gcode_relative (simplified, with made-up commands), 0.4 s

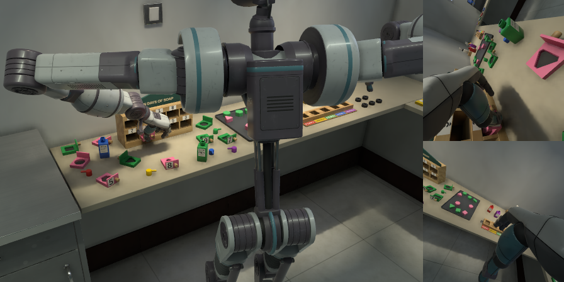R 387 -513 325, -1 0 -100, 97 23 -1, 119, tips 21 -14 152, 30 130 154, 6 130 155. L 538 298 50, 46 14 -88, -29 96 0, 30, tips 22 -22 153, 22 -92 154, 9 -54 93. Camera -1004 349 897, 85 -16 -49, -18 -98 2

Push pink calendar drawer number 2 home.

T1 G91 G1 X-0.2 Y0.0 Z0.0
T2 G91 G1 X17.4 Y9.6 Z0.6 A0.0 B0.0 C0.0 S13.1
T2 M100 (thumb) 0.4 -15.0 -2.9
T2 M100 (index) 2.1 14.5 -3.0
T2 M100 (middle) 0.0 0.1 -4.2
